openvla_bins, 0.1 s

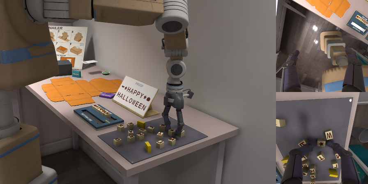R 126 138 1129, -2 95 31, 50 28 -82, 26, tips 0 -22 146, 0 21 147. L -520 -275 1251, -1 95 32, 90 15 -41, 126, tips 0 75 146, 0 -74 147. Base. Camera 515, 1 -95 -32

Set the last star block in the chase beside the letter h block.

128 128 128 128 128 128 35 128 130 128 128 126 128 128 128 128 128 128 128 255 128 128 128 128 128 128 128 128 128
